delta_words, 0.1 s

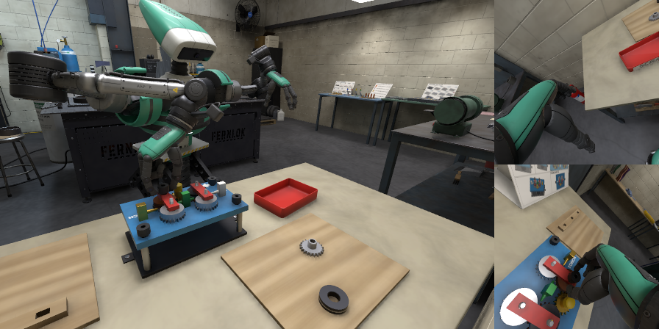R -181 248 483, 0 100 0, -75 0 -67, 18, tips 15 24 124, 15 70 126, 7 44 74, -10 40 66, -21 39 59. L 134 131 1017, 1 100 0, -83 1 55, 96, tips 15 12 123, 21 -106 124, 4 -106 125, -13 -107 122, -28 -104 102. Base. Camera 383, 1 36 93, 100 -3 0

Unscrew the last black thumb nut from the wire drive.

R up 2 near 1 cw 15t500500500i500500500m500500500r500500500l500500500 L right 0 tipaway 0 B500500500
